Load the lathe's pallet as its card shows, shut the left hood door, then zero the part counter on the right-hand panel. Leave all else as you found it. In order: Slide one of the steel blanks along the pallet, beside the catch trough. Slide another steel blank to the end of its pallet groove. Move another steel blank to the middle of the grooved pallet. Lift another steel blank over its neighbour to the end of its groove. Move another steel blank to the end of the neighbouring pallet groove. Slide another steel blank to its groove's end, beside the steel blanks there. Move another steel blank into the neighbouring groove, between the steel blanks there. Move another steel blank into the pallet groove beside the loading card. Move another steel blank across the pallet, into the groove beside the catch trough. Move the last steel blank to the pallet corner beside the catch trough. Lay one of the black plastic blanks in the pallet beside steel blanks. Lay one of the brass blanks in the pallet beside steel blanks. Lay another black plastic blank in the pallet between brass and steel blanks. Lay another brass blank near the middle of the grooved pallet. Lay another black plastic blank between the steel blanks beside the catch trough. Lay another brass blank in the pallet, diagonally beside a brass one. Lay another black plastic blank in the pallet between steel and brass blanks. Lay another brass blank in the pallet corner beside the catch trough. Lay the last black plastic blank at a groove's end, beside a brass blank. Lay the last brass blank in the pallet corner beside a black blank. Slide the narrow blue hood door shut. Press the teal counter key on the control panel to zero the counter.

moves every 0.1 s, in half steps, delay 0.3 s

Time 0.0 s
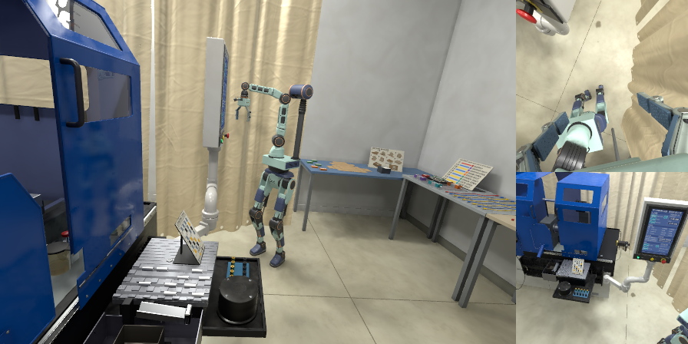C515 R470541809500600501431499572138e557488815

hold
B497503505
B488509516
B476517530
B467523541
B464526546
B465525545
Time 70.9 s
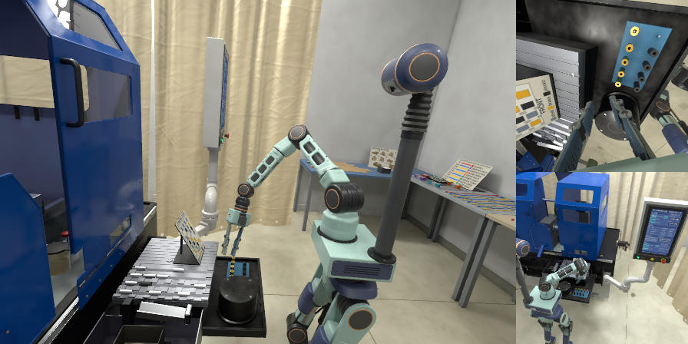C515 R482667511483590459587533537036e553541545

R512534589479520480500e504584527
R511538580480520482500
R508542565480522482500
R506546549480522482500
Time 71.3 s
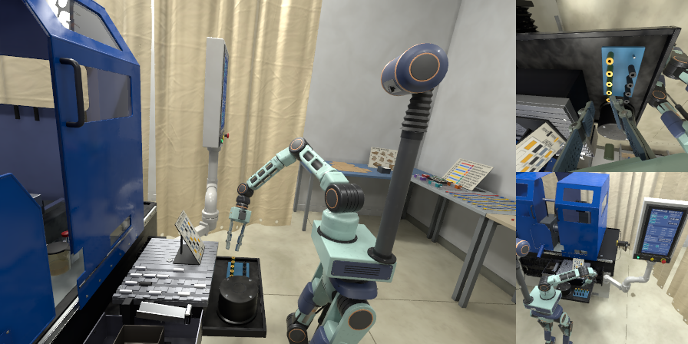C515 R485674532489584447596523517036e555558553

R503548537482522481500
R502546525483520482500
R501538516485516486500
R500524507492510491500
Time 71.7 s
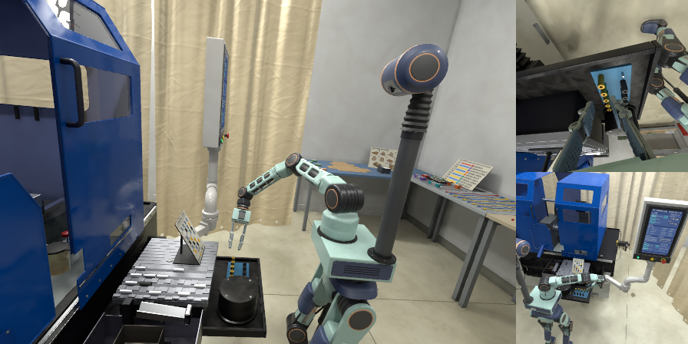C515 R488684545491576436599510498036e551577554

R499512503
hold
hold
hold
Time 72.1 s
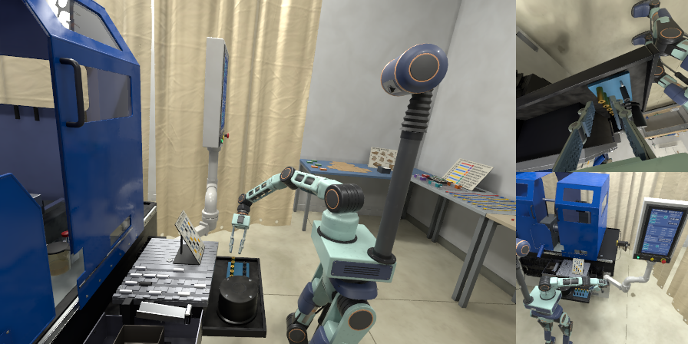C515 R488691548491570430599500487036e548589552

R500518493500502500500
R498536487
R496542483
R497536485500500500491
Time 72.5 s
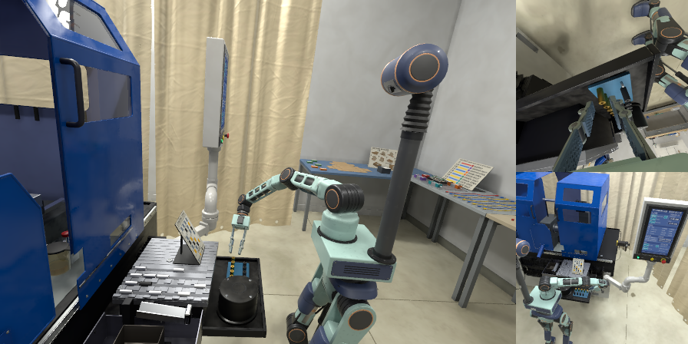C515 R488691548491571430599500487036e548589552

R499524491
R499512496
hold
hold
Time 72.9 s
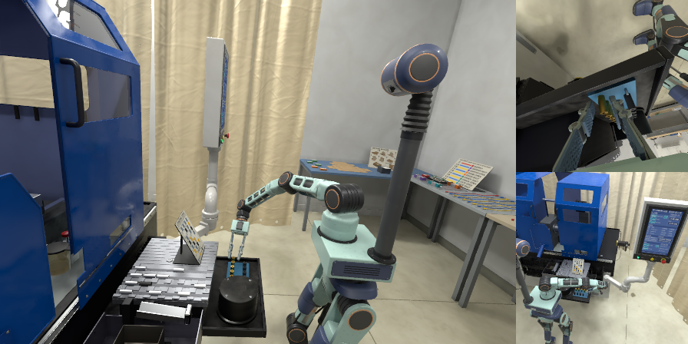C515 R487700544491570430599500487028e547595550

hold
R500500500502500499473
hold
R498500501500500500500
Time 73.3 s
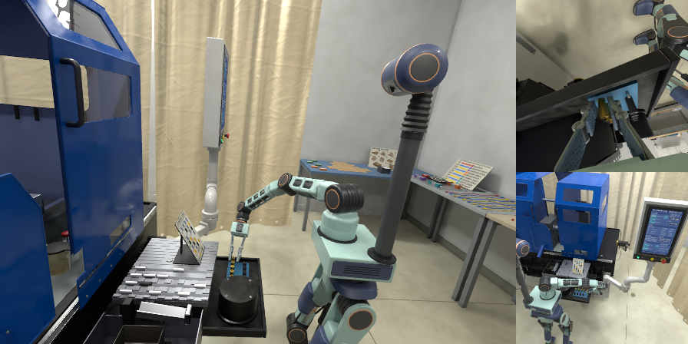C515 R487700544491571430599500487027e547595550

hold
hold
hold
R500498500
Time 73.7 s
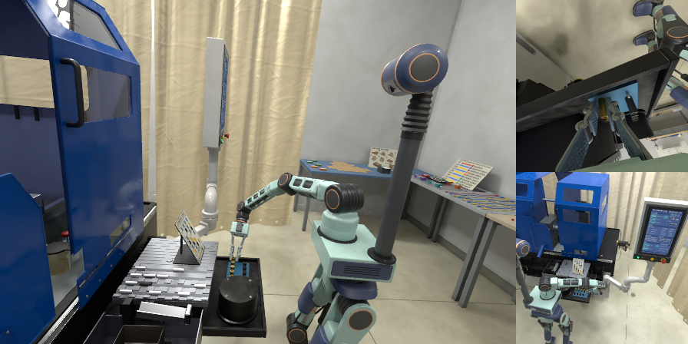C515 R487700544491571430599500487017e546595550

R500492500
R500482500
R500468500
R502462499
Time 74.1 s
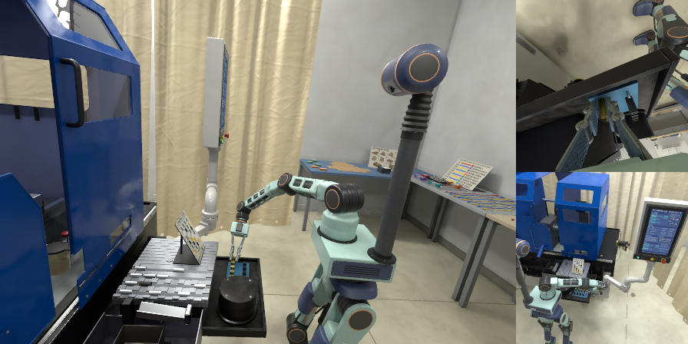C515 R487700544491571430599500487016e546594550

R500474500
hold
R500500500
hold
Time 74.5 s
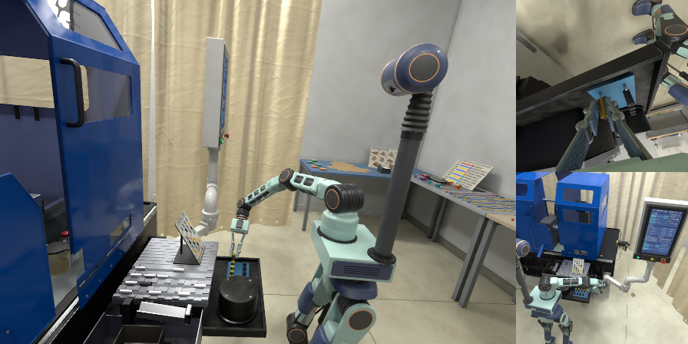C515 R487694544491571430599500487016e548587552

R500498500
R500490500504496502500
R499480498507492507500
R499464491513486513500e518442512
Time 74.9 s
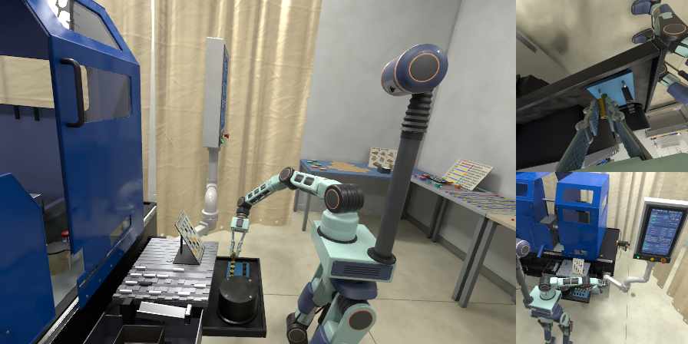C515 R487693544491571430599500487016e548588552

R497452485519480514500e520420508
R496446476521478517500
R495446467521476517500
R492450452521476517500
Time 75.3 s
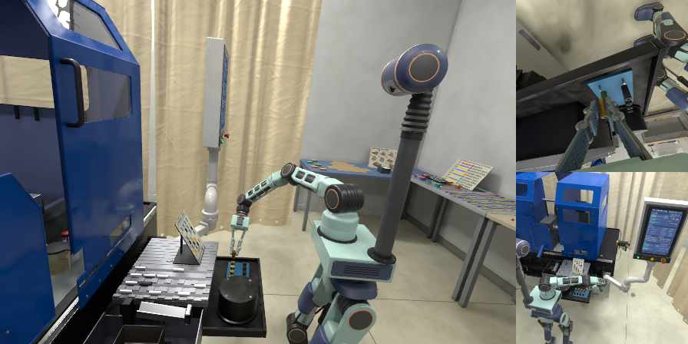C515 R487688543491576435600507495016e551575554

R490456439521478517500
R488460426521478517500
R488460421521476517500
R487462417520476518500
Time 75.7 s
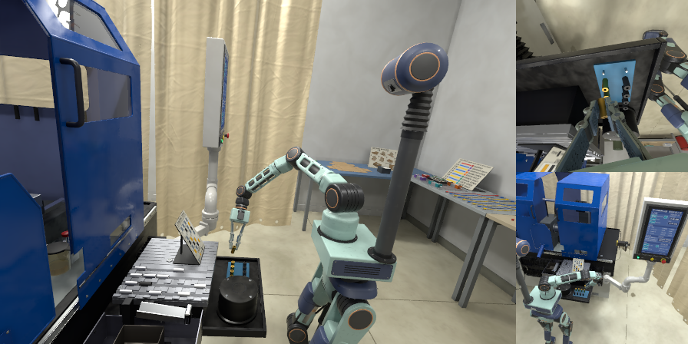C515 R485677534491585448597520515016e553555551

R489462416520478518500e488430457
R489462416521478517500e481430447
R488462414521476517500
R488462414520476515500
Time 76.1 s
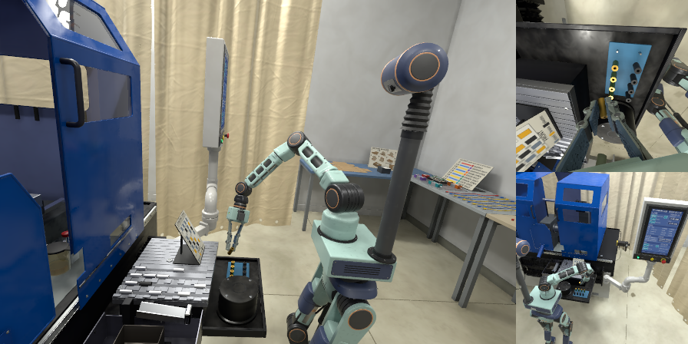C515 R482668516486591461589529536016e550537542

R489464416520478515500
R489464416521476517500
R487464417521476517500
R479470422521478517500
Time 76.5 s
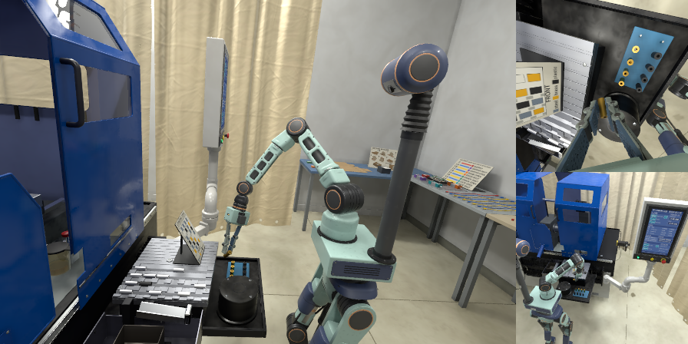C515 R479659497480594473577532556016e543521525

R465474427521478517500
R445480436522476519500
R426486448522478519500
R410494464520480515500
